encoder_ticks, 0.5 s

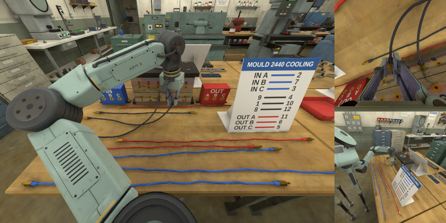R joints -42 111 66 108 -112 -96 -33, 649 -154 91, 13 -11 -99, 65 76 1, 13. Torso joints 538. Base. Head -14 41. Camera 237 -21 405, 73 -19 -66, -25 -97 0
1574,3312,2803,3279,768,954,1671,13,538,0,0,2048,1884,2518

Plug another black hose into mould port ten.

1561,3336,2827,3268,785,956,1468,0,538,0,0,2048,1884,2516
